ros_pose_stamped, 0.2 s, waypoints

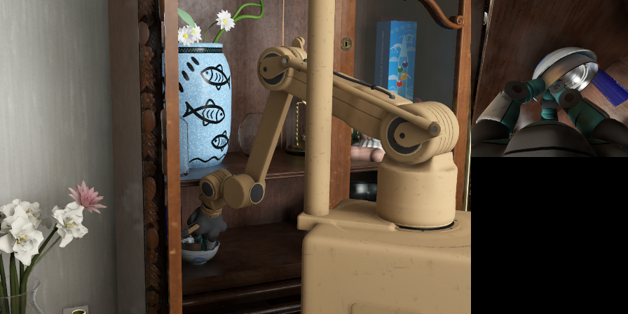R 307 610 625, 33 36 -87, 60 63 49, 7, tips 0 -17 119, 10 6 120, -11 7 121. Camera -1178 -119 1162, 91 38 -17, 39 -92 0
pose: {position: {x: 0.3072, y: 0.6102, z: 0.6246}, orientation: {x: 0.358, y: 0.899, z: 0.235, w: 0.092}}
gripper: {position: 0.0071}
thumb: {thumb_x: 0.0000, thumb_y: -0.0171, thumb_z: 0.1187}
index: {index_x: 0.0100, index_y: 0.0058, index_z: 0.1202}
middle: {middle_x: -0.0114, middle_y: 0.0066, middle_z: 0.1208}

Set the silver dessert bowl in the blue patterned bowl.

pose: {position: {x: 0.3068, y: 0.6102, z: 0.6239}, orientation: {x: 0.357, y: 0.899, z: 0.237, w: 0.093}}
gripper: {position: 0.0180}
thumb: {thumb_x: 0.0000, thumb_y: -0.0195, thumb_z: 0.1200}
index: {index_x: 0.0190, index_y: 0.0108, index_z: 0.1242}
middle: {middle_x: -0.0184, middle_y: 0.0106, middle_z: 0.1238}
